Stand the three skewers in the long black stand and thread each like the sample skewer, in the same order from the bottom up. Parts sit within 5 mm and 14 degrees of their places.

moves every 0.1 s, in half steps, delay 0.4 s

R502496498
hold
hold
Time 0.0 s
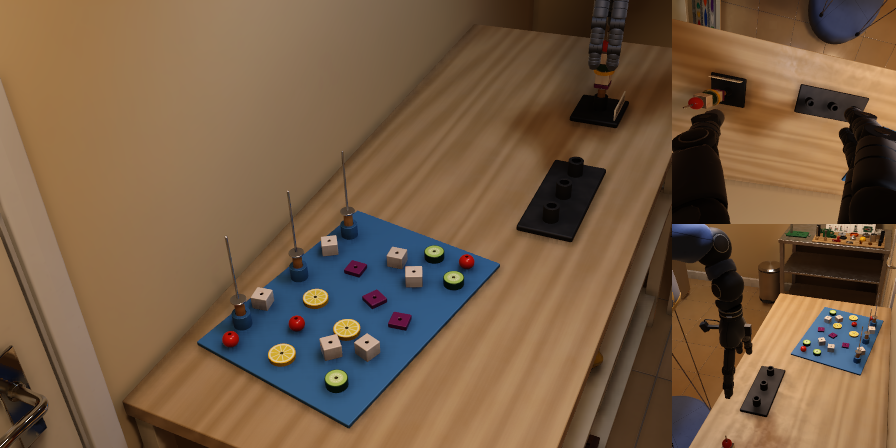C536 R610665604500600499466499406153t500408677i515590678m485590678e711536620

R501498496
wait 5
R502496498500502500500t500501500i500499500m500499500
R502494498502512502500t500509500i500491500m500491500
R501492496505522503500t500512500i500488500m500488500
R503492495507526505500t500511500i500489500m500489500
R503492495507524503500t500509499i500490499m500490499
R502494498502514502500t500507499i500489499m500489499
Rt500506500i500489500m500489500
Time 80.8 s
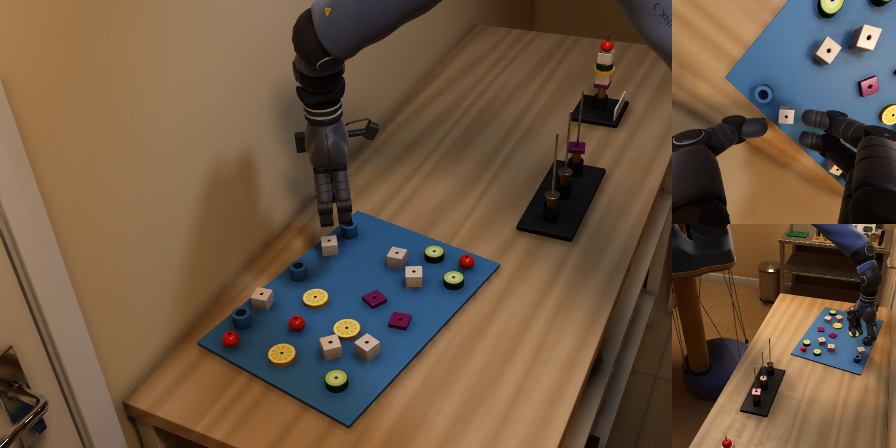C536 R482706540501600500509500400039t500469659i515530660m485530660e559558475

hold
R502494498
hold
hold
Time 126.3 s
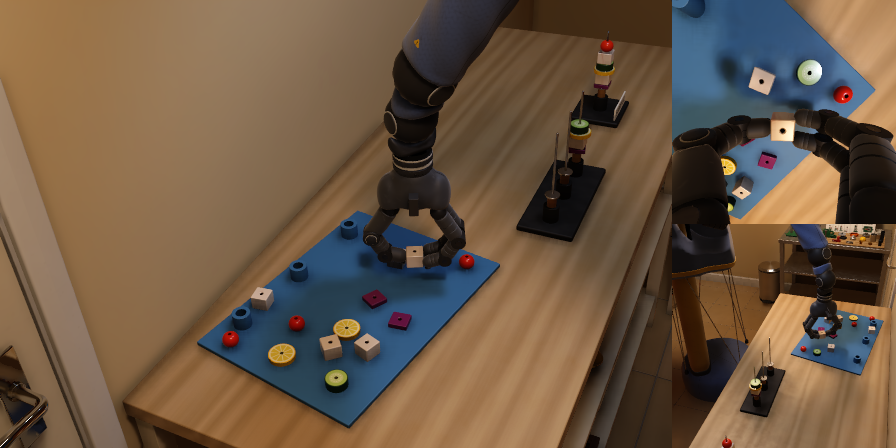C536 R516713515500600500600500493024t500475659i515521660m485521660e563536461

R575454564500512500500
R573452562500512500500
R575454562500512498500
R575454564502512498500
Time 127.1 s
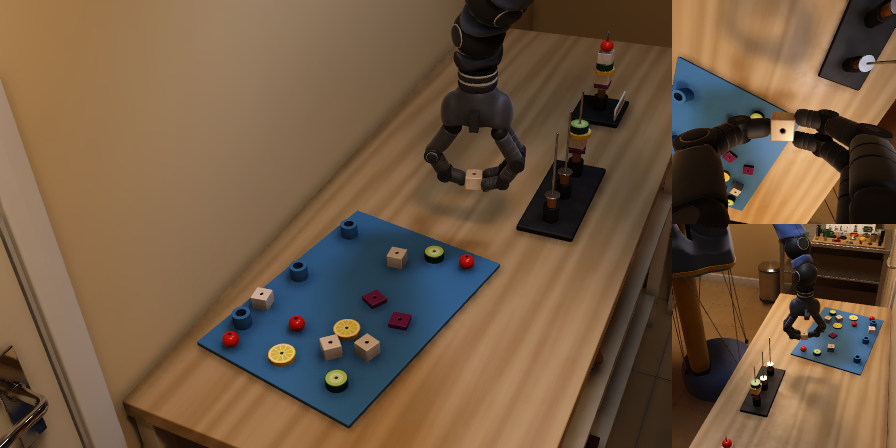C536 R544693540500600499597500477024t500475659i515521660m485521660e581528461

R573456562502512498500
R573456562500512500500
R575460564500512500500
R573468562502512500500
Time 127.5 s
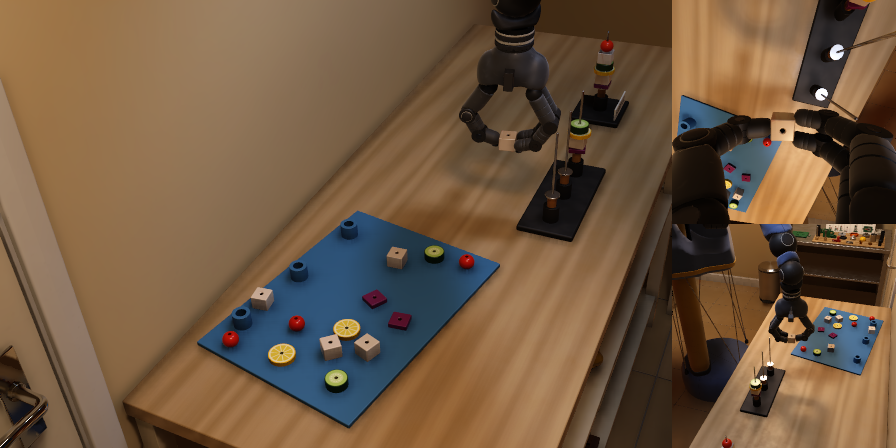C536 R560684554499600500595501469024t500475659i515521660m485521660e590527462

R568478559502508500500
R565484554500506500500
R565490554500506500500
R562496552502506500500
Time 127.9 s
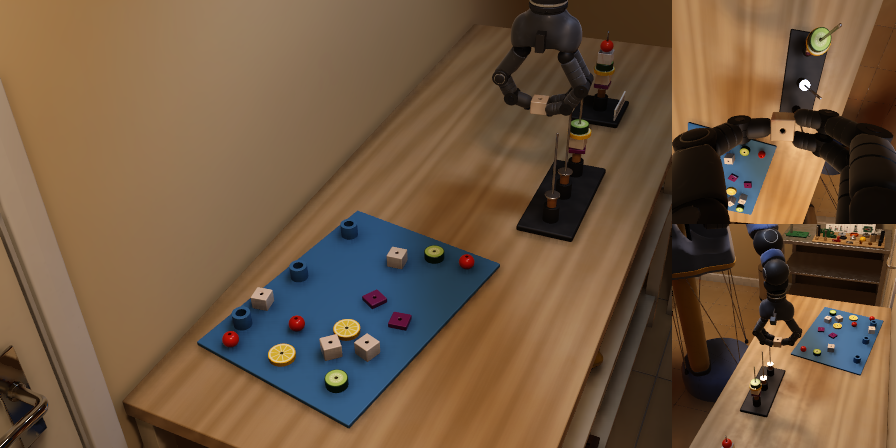C536 R575676567500600499592500460024t500475659i515521660m485521660e597528465

R557500547502506498500
R547504537
R529508522502502500500
R514512509
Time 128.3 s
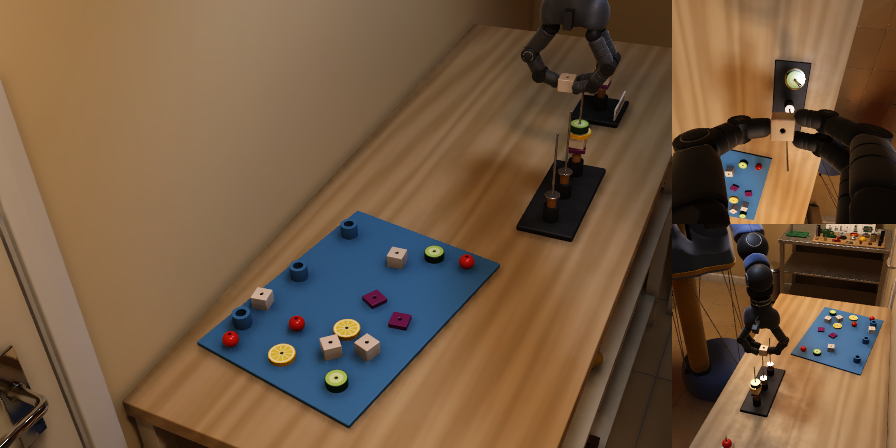C536 R589674580499600499590500456024t500475659i515521660m485521660e603533470

R504508501
hold
hold
hold
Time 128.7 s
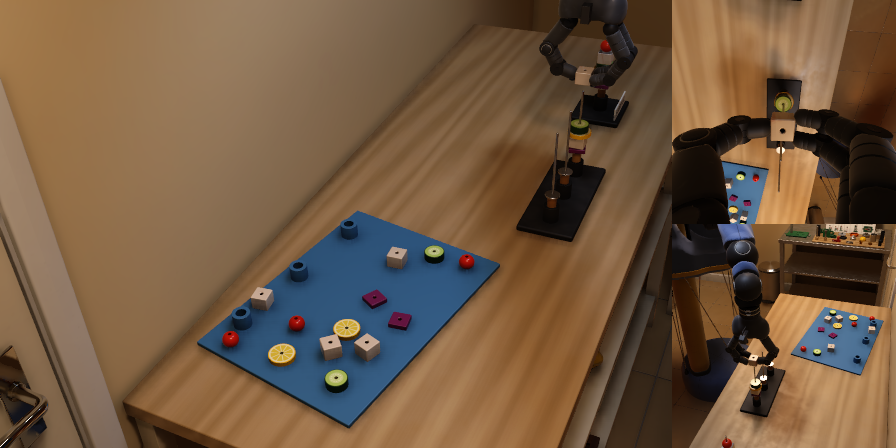C536 R597675587500600499589500454024t500475659i515521660m485521660e606539474

R501500496
R499506494
R499508494
R499506494
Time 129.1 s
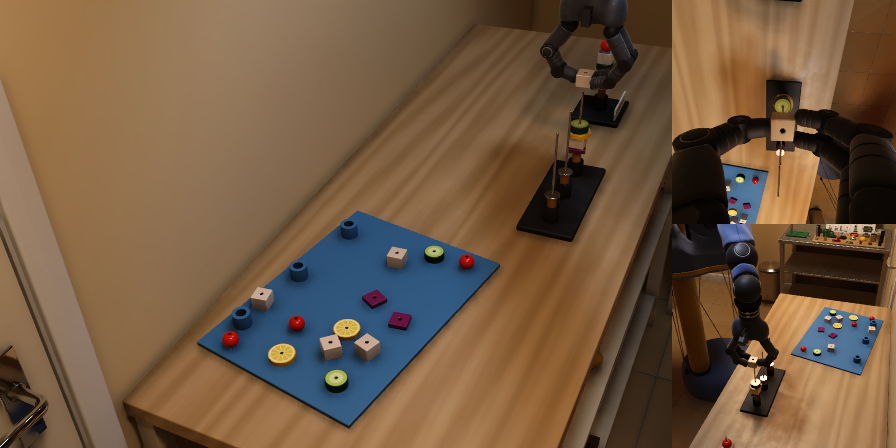C536 R597677587500600500589500454024t500475659i515521660m485521660e606540475

R499506494
R499506494
R501506494
R501506494
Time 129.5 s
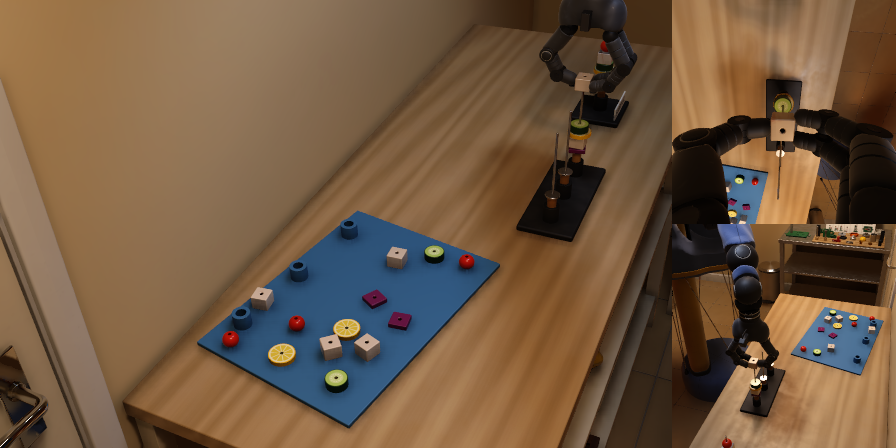C536 R597679586500600500589500454024t500475659i515521660m485521660e606540475

R502514498
R502524502
R502540502
R502552500
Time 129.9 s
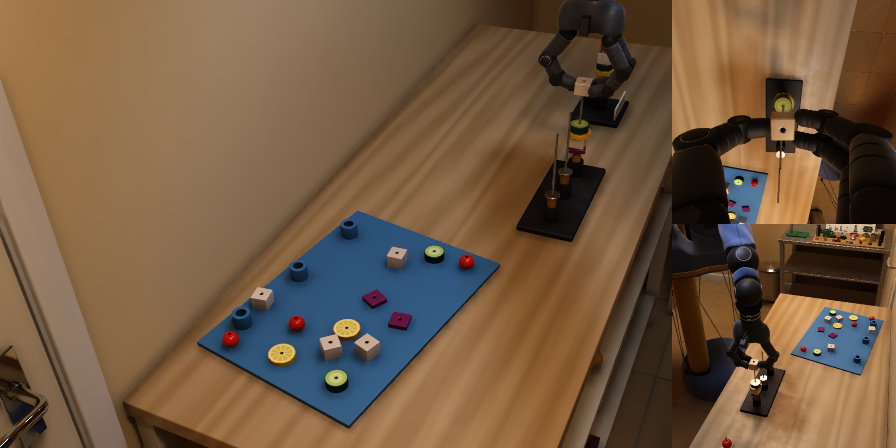C536 R596681586500600500589500454024t500475659i515520660m485521660e606541475

R502552498
R501544496
R499522496
hold
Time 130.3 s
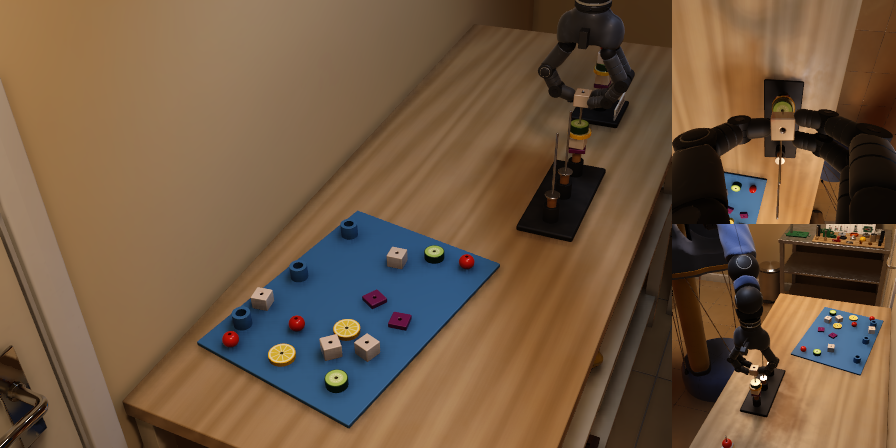C536 R596686586500600500589500454024t500475659i515520660m485521660e606544478

R502496498
hold
Ri500499500
Rt500501500m500499500
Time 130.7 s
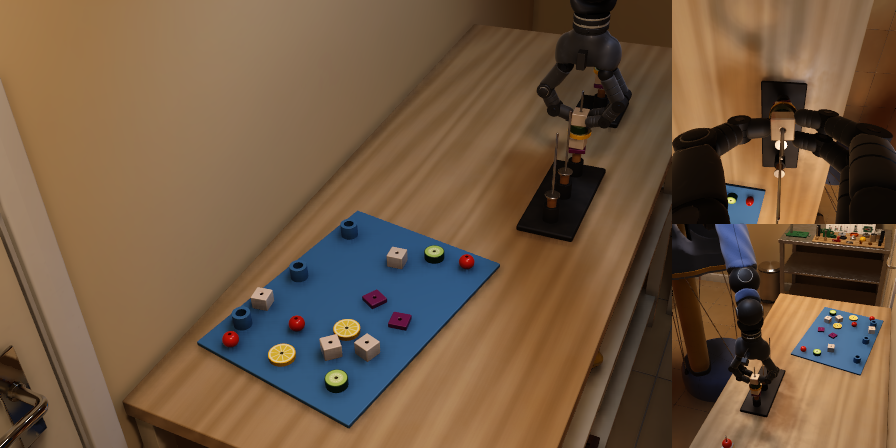C536 R596696586500600500589500454024t500475659i515520660m485521660e606549481

R500500498t500499500i500501500m500501500
Rt500498500i500502500m500502500
Rt500496500i500504500m500504500
Rt500495500i500505500m500505500
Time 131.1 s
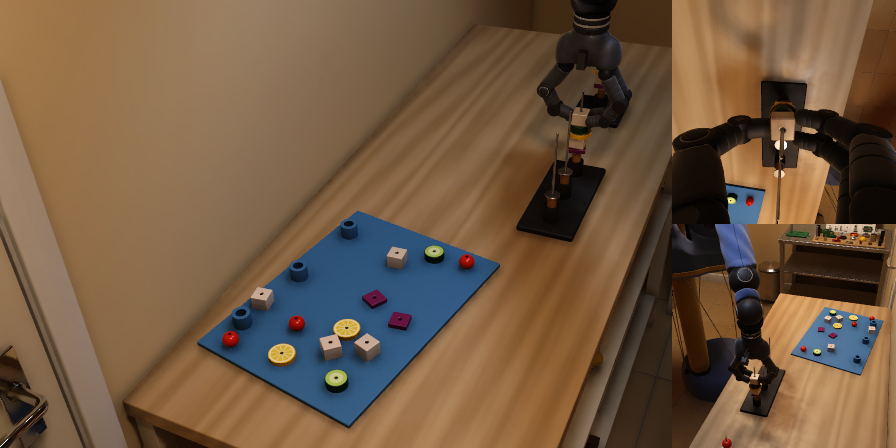C536 R597696586500600500589500454024t500475659i515521660m485521660e606549481

Ri500507500m500507500
Rm500505500
hold
hold
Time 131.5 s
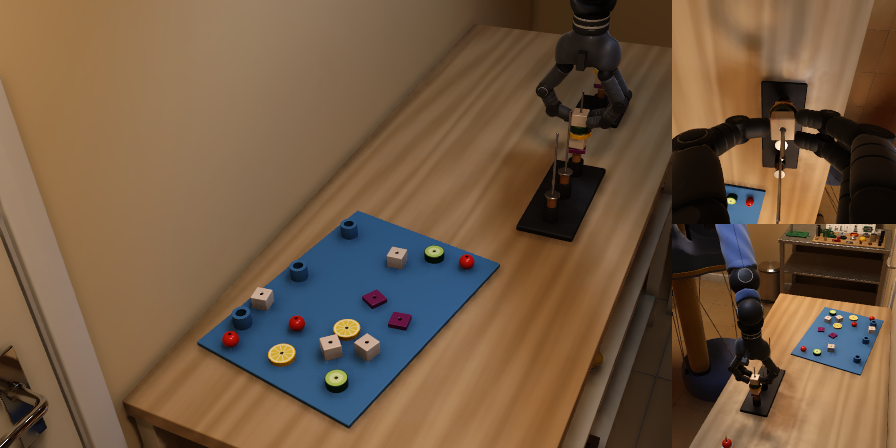C536 R596696586500600500589500454029t500472659i515523660m485524660e606549481

R502478498t500503500i500498500m500498500
R502454498
R499422494
R493406487
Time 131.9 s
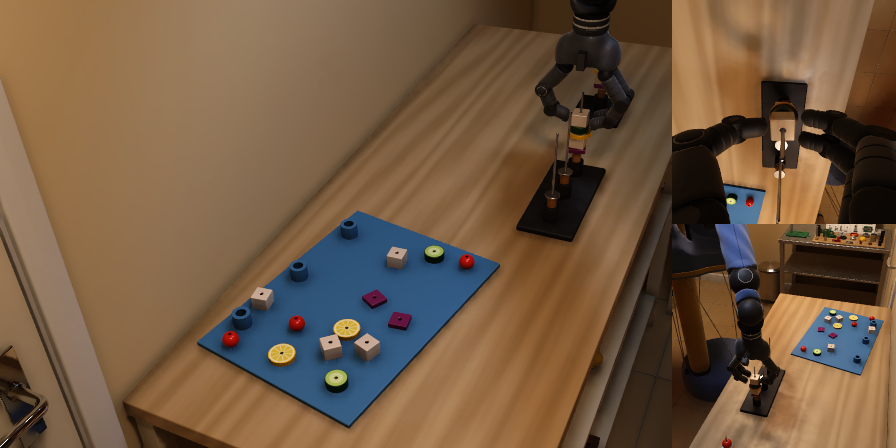C536 R596696586500600500589500454038t500469659i515529660m485529660e606549481

R472418463500492500500
R448446439500482500500
R430474423500476500500
R425490416498476500500
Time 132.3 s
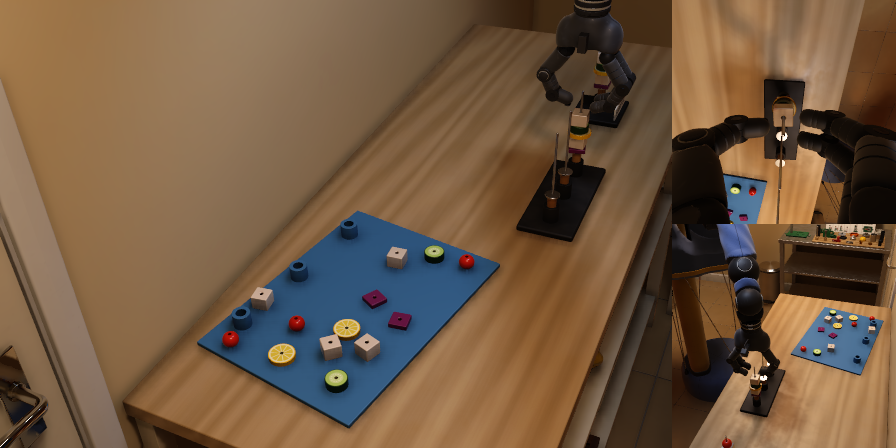C536 R596685586500600500589500454034t500472659i515527660m485527660e606544478

R425498416498478500500
R425498416498476500500
R426500413498476500500
R426502413500476500500
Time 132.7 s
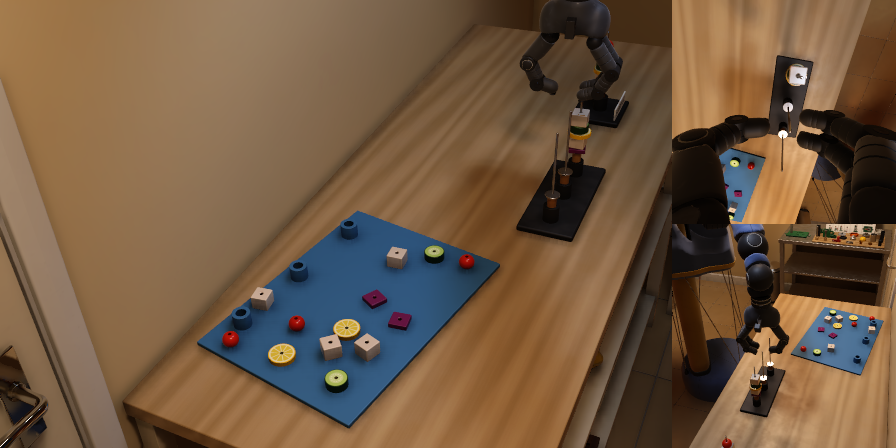C536 R586676575500600501593501463033t500472659i515527660m485527660e601532468

R427518417500476500500
R430534421498476500500
R437554427498476500500
R443566434498478502500
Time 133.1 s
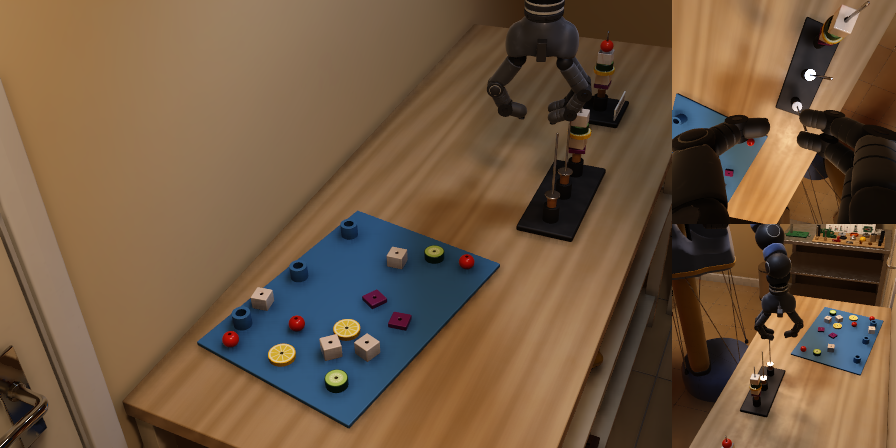C536 R568676555500600500598500482033t500472659i515527660m485527660e592523459

R448574438498478502500e451532521
R448572439500480502500e449536521
R453568443500484500500
R458560448500490500500
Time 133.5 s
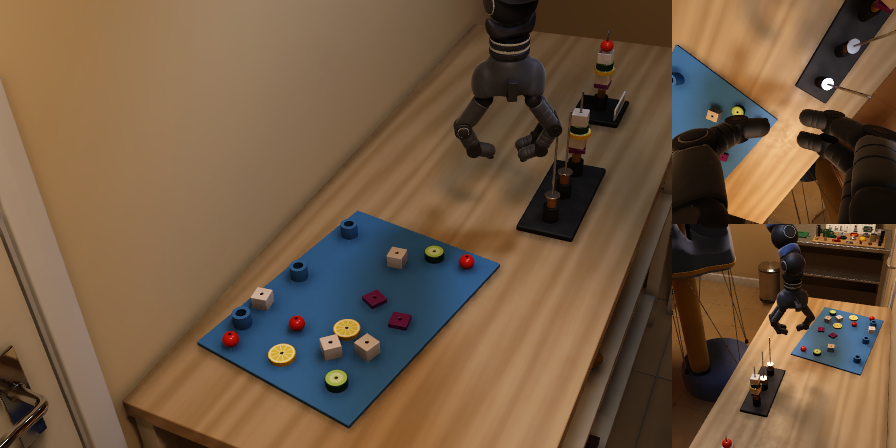C536 R555683541501600501600499498033t500472659i515527660m485527660e582521454

R467548460500494502500
R477540468
R490534482
R496526491
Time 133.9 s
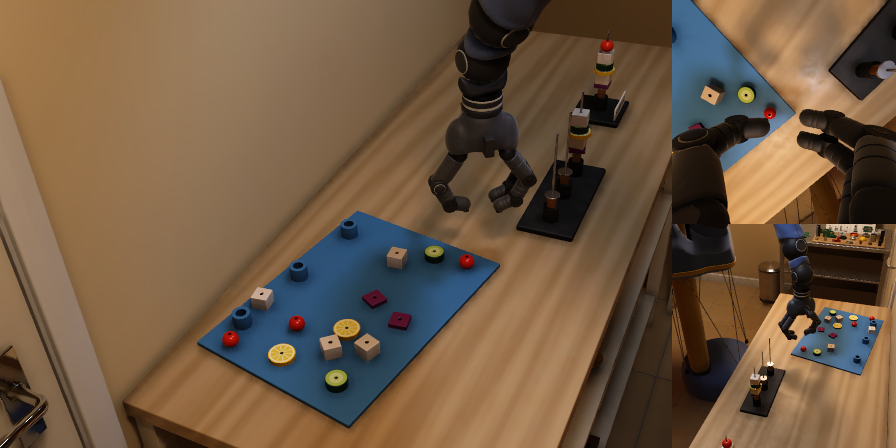C536 R542701527501600500599499513033t500472659i515527660m485527660e572526456

R499512496
hold
hold
R502516498
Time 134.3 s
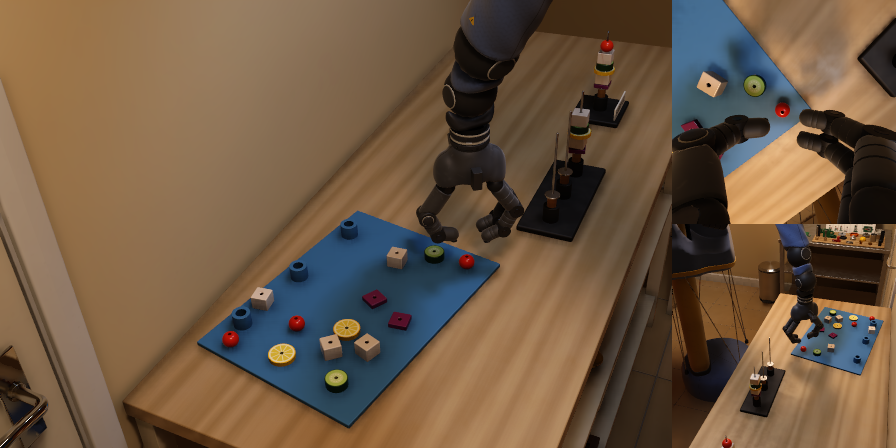C536 R538710522500600500599500514033t500472659i515527660m485527660e568531459

R500538498
R500552498
R500550498
R502540498500500502500e490542529
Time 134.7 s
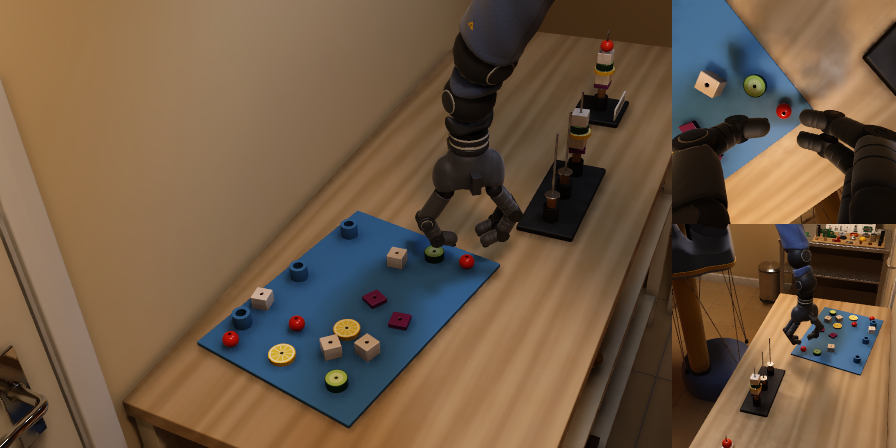C536 R537712522500600500599500514033t500472659i515527660m485527660e568532460

R502524498
R503508495
hold
hold
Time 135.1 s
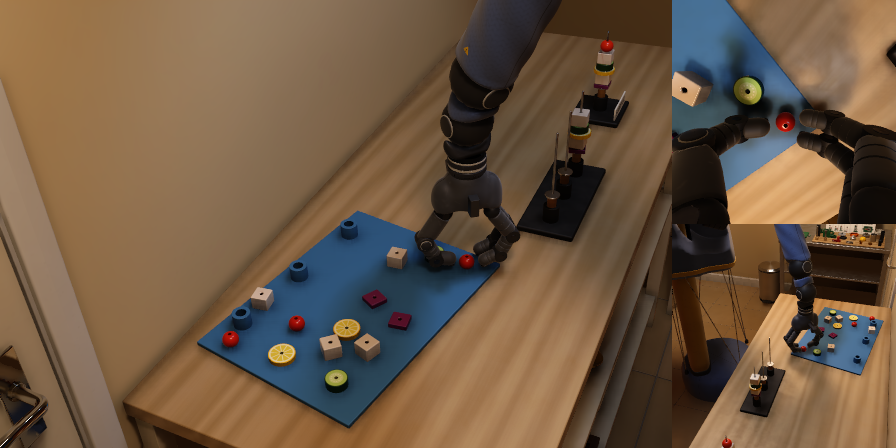C536 R537723522500600500599500514033t500472659i515527660m485527660e566539465

hold
R502498500t500504500i500495500m500495500
hold
Ri500495500m500495500
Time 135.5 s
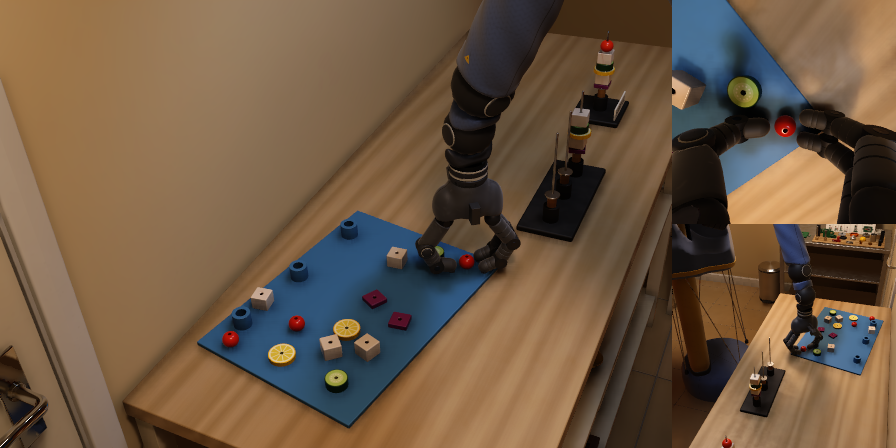C536 R537725521499600500599501514033t500472659i515527660m485527660e565542467

Rt500503500i500495500m500495500
R502498498t500503500i500495500m500495500
Rt500503500i500495500m500495500
Rt500503500i500495500m500495500
Rt500499500i500500501m500495500
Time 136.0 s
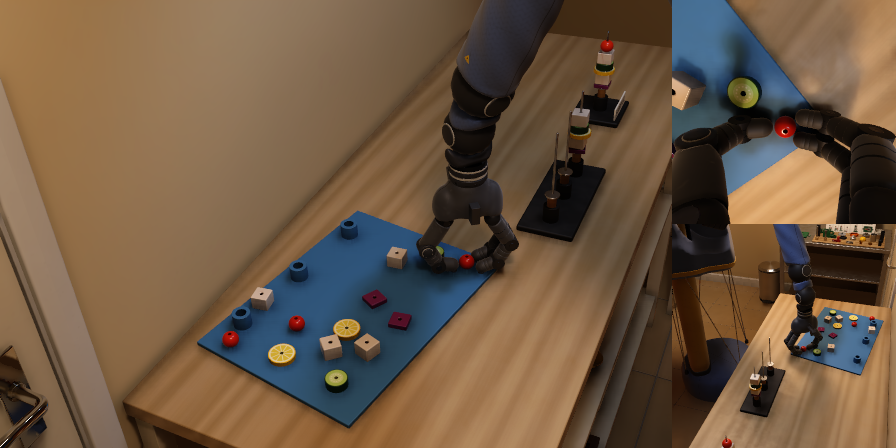C536 R537725521499600500599501514024t500475659i515522660m485522660e565542467

Ri500501500m500495500
Rm500495500
Rm500495500
Rt500503500i500499500m500501500
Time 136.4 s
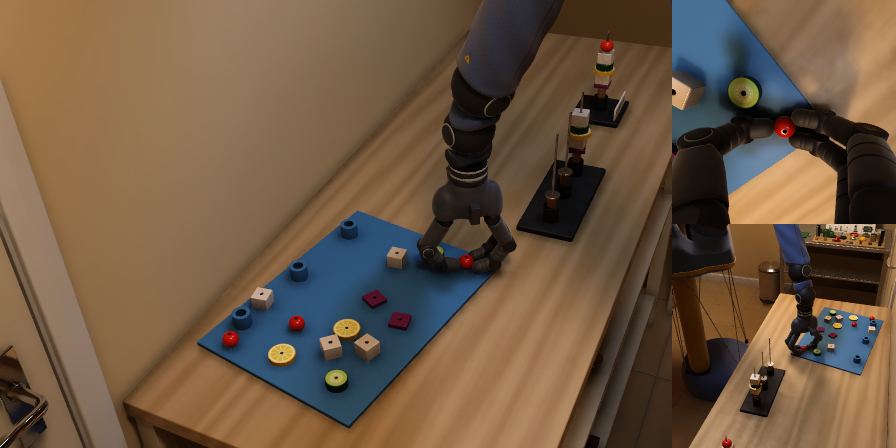C536 R537725521499600500599501514017t500478659i515517660m485516660e565542467

Rt500504499i500497500m500501500
Rm500501499
Rt500503499i500497499m500498499
Rt500503499
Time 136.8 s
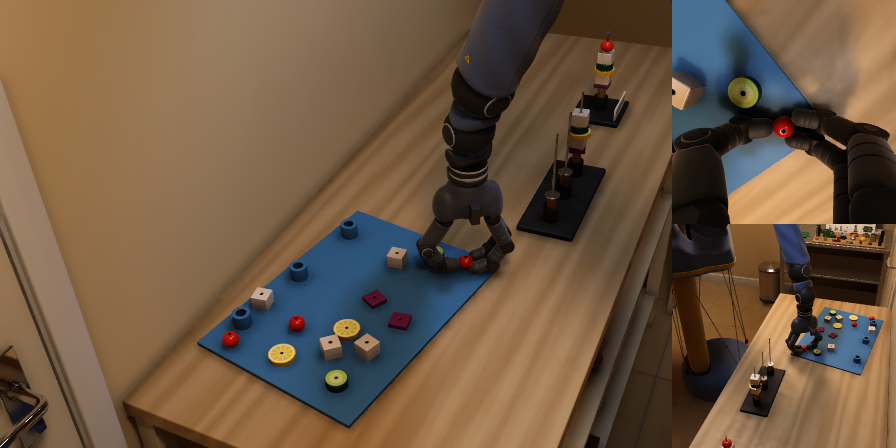C536 R537725521499600500599501514016t500476659i515518660m485512660e565542467

hold
hold
R502494498i500498500
R502488498
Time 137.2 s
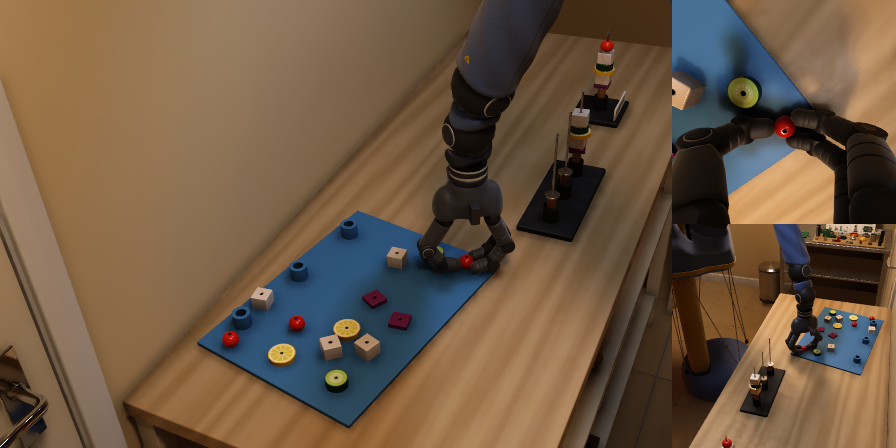C536 R537725521499600500599501514014t500478658i515517660m485513660e565542467

R502482500t500502499
R502474500i500498499
R503466497
R503456497
R507442505500502500500
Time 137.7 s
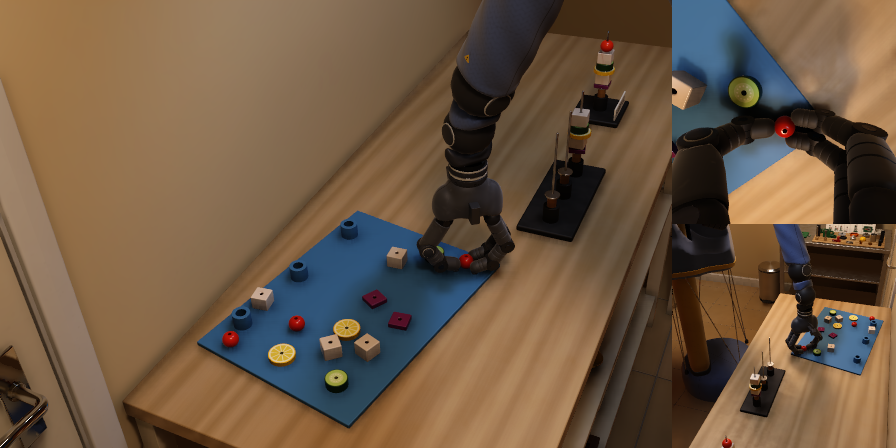C536 R537725521499600500599501514014t500479659i515517660m485513660e565541467

R513430514500506500500
R529422529500514500500
R542414544500522500500e534472487
R552412552498524498500
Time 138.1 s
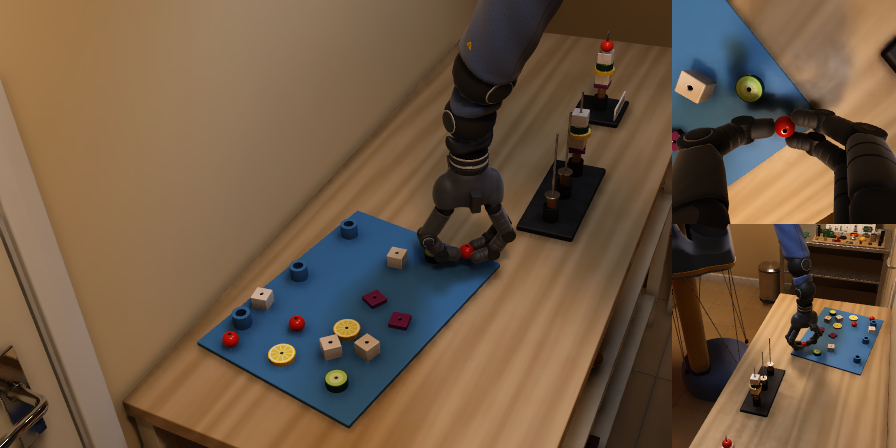C536 R537720521499600500599501514014t500479658i515517660m485513660e567537464

R552412554498526498500
R551414555500526500500
R552416554500526500500i500497499
R557424557500524498500m500499500
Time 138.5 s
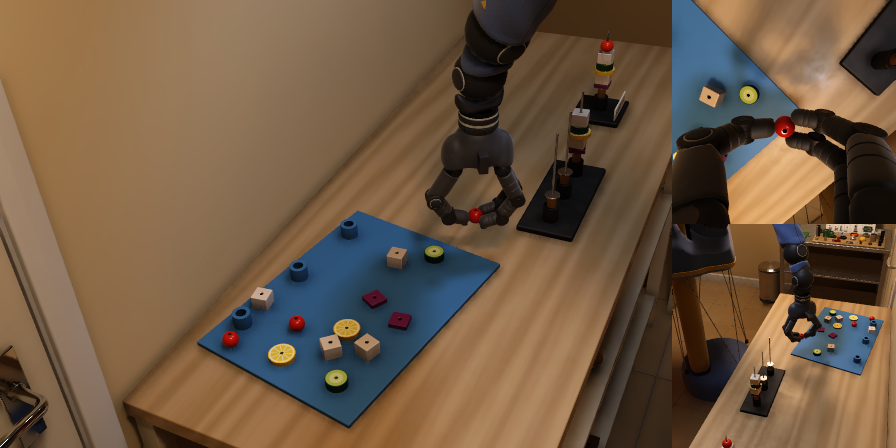C536 R541705526499600500600501507014t500479658i515517660m485513660e574528458

R560436561500524498500i500498499
R558454563502520500500
R558470563502514500500
R560484563500512500500
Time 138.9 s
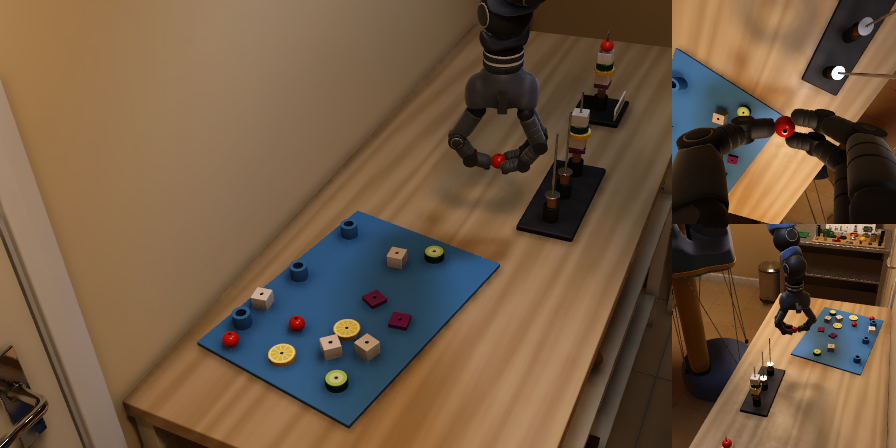C536 R551687538499600500599501488014t500479658i515517660m485513660e584521455

R560492563500512500500
R560496563500510500500
R560496563502510498500
R562498562502510498500
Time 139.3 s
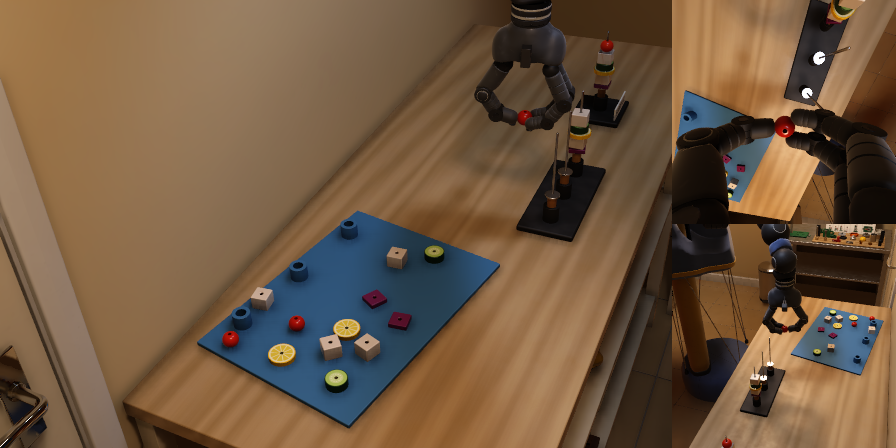C536 R563675551499600500596501473014t500479658i515517660m485513660e592521457

R560496563502510500500
R560496563502512500500
R560498561502512500500
R552502554502510500500
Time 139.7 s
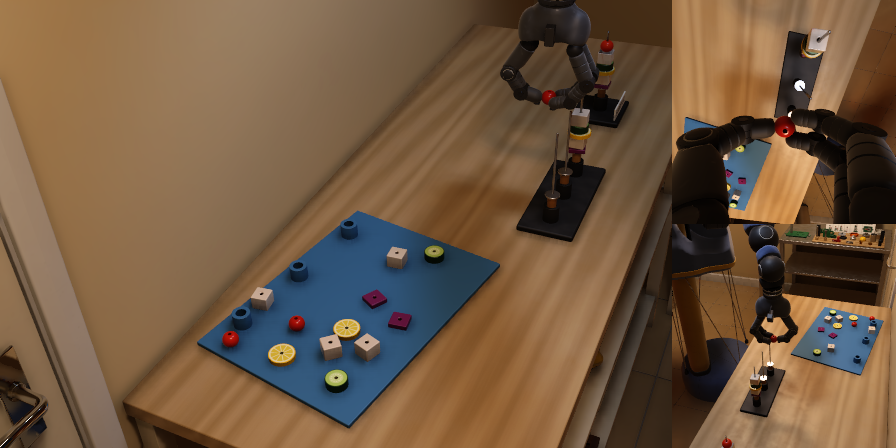C536 R578674567500600499593500464014t500479658i515517660m485513660e597527464

R542506544500508500500
R526512525
R512516508
R504508501
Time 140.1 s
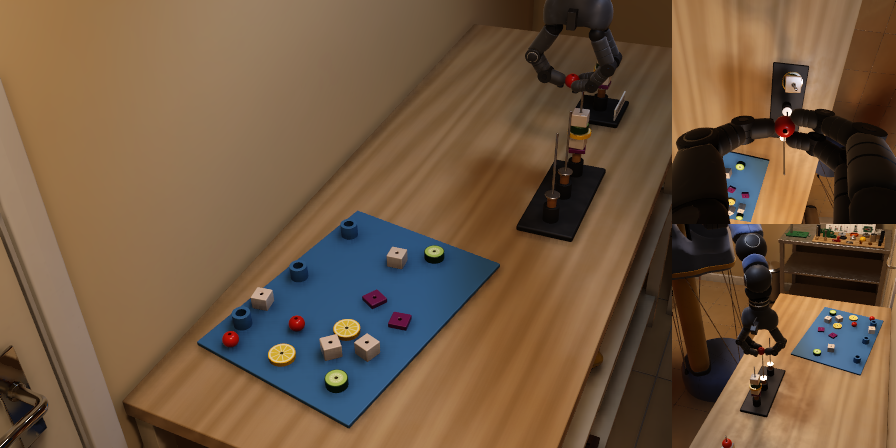C536 R590674581500600500590500457014t500479658i515517660m485513660e603535471

R502500498502500500500
R501498496502500500500
hold
hold
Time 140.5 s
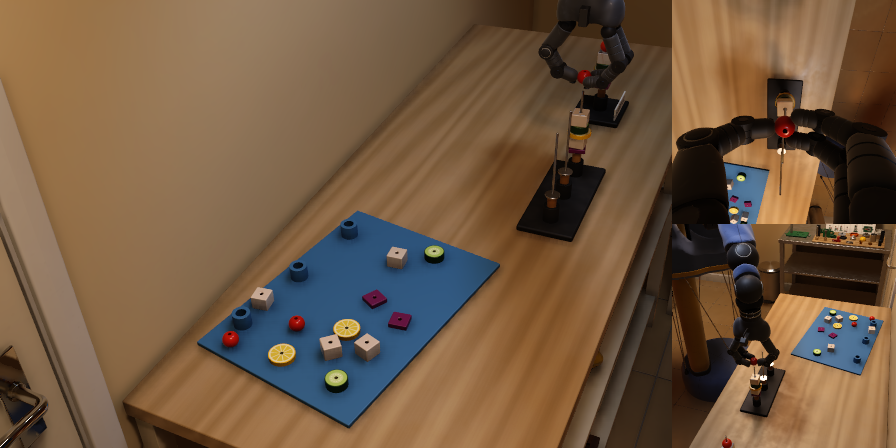C536 R596677587500600499589500453014t500479658i515517660m485513660e605540475

R500500498
R499504496
R499506494
R501506494
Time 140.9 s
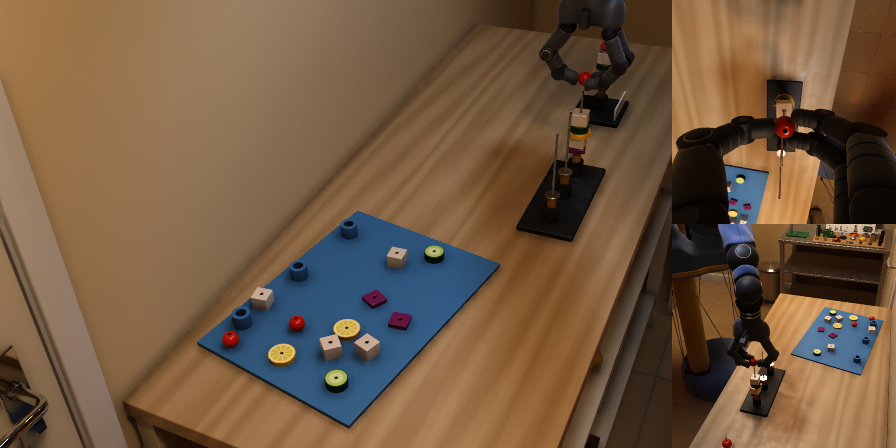C536 R596678587500600500588500453014t500479658i515517660m485513660e605540475

R501506494
R501506494
R499506494
R499508494
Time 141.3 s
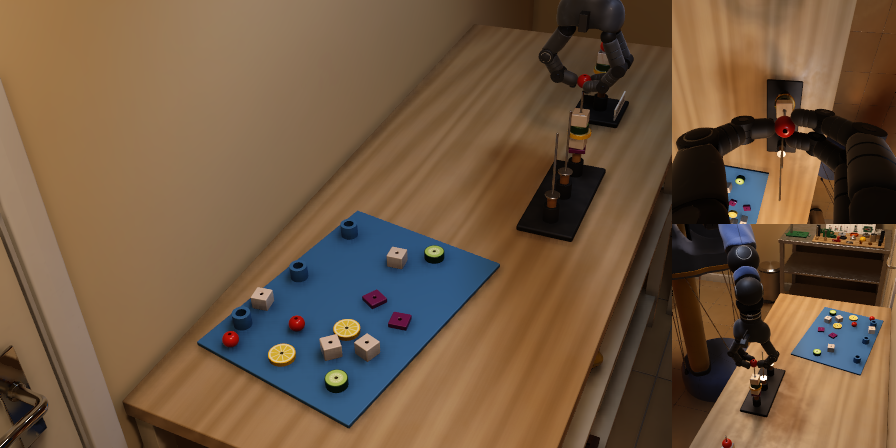C536 R596679587500600500588500453014t500479658i515517660m485513660e605541475

R502510498
R502516502
R502524502
R502528500
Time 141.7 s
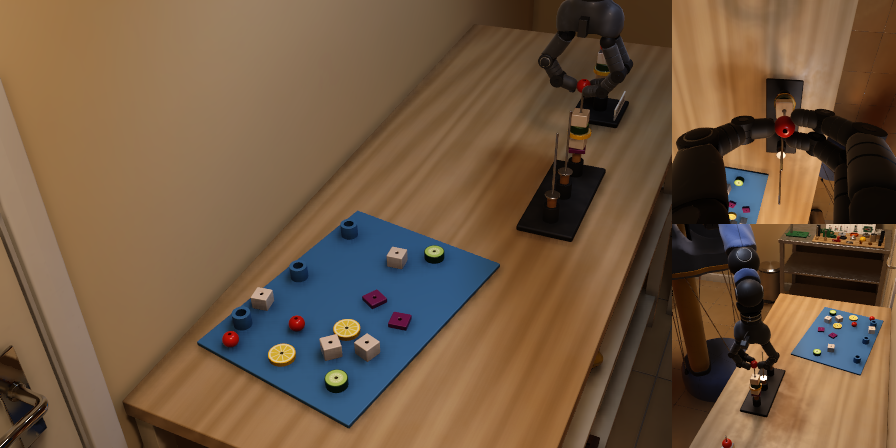C536 R596681586500600500588500453014t500479658i515517660m485513660e605541476

R502526498
R502522498
R501512496
hold
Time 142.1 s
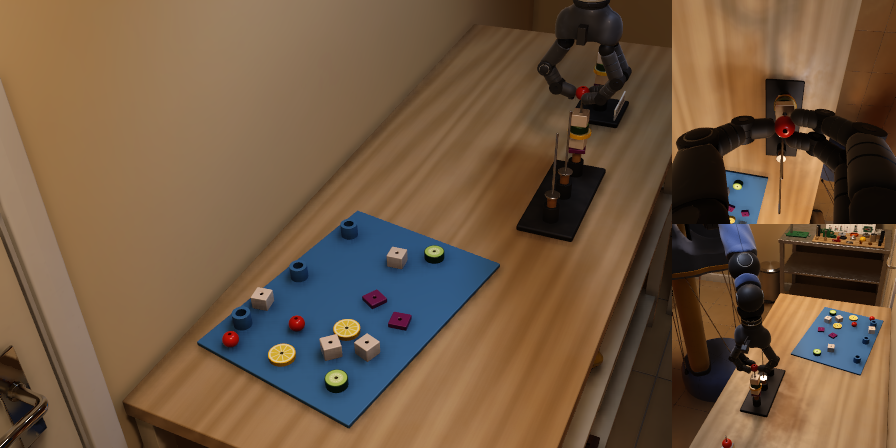C536 R596685586500600500588500453014t500479658i515517660m485513660e605544477

hold
hold
R502498498t500501500
R502500500i500499500m500499500
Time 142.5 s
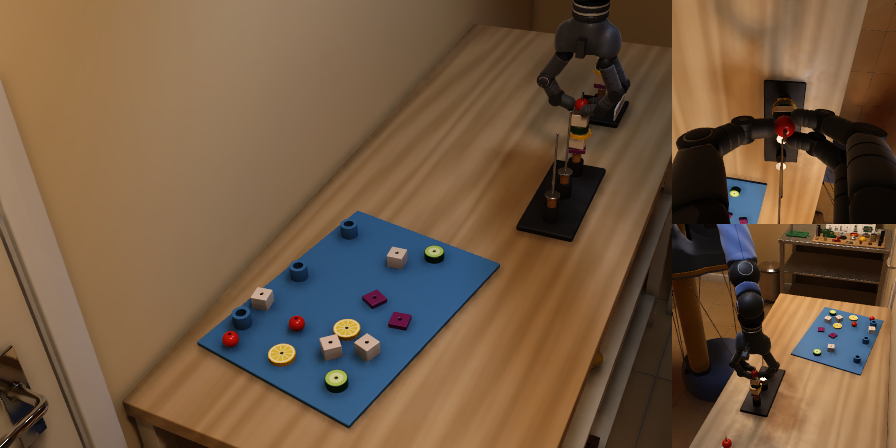C536 R596690586500600500588500453014t500479658i515517660m485513660e605546479

Rt500499500i500501500m500501500
Rt500498500i500502500m500502500
Rt500496500i500504500m500504500
Rt500495500i500505500m500505500
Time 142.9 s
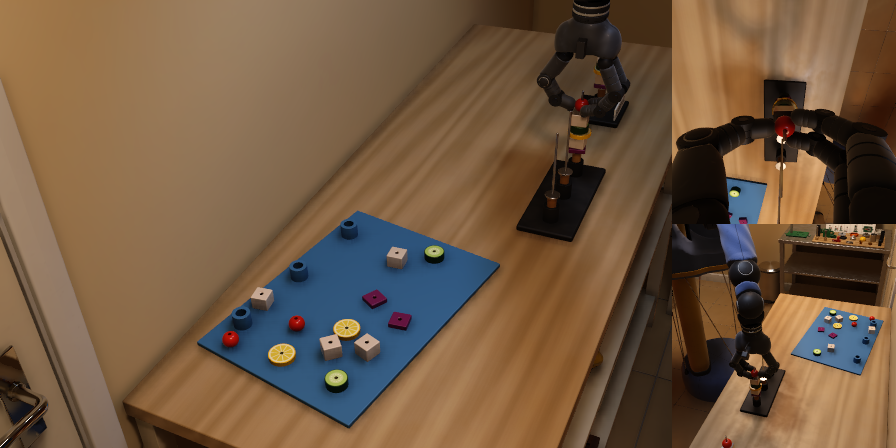C536 R596690586500600500588500453014t500479658i515517660m485513660e605546479

Rt500493500i500508500m500512500
Rt500496500
hold
hold
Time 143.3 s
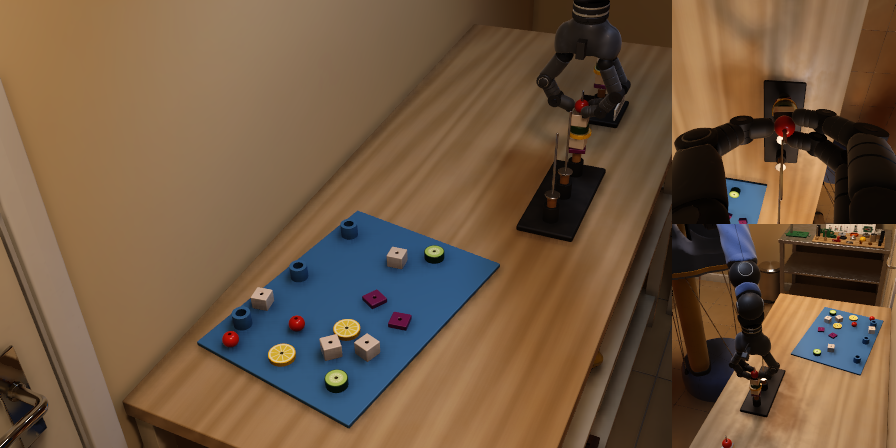C536 R596691586500600500588500453017t500477659i515518661m485514660e605546479

R502478498t500499500i500502500m500503500
R499456496t500498500i500503500m500503500
R491430486
R480420472
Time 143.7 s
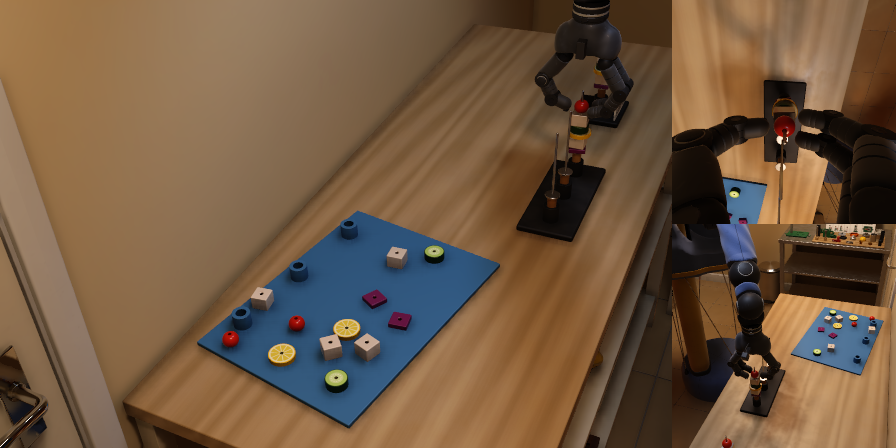C536 R596691586500600500588500453033t500471659i515526661m485526660e605546479

R458440448500498500500
R435472426500496500500
R425494416
R423498416498496500500
